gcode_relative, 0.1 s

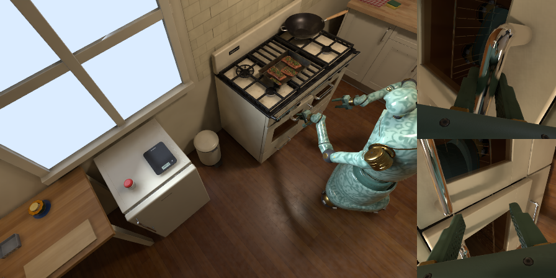R 478 -329 687, 76 0 -65, -65 -1 -76, 59. L 662 -65 679, 73 -23 -64, 61 -19 77, 22. Base. Camera 429 1125 2218, 40 -34 -85, -78 -61 -13

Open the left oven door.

T2 G91 G1 X-11.9 Y6.3 Z0.0 A0.0 B0.0 C-2.4 S15.8
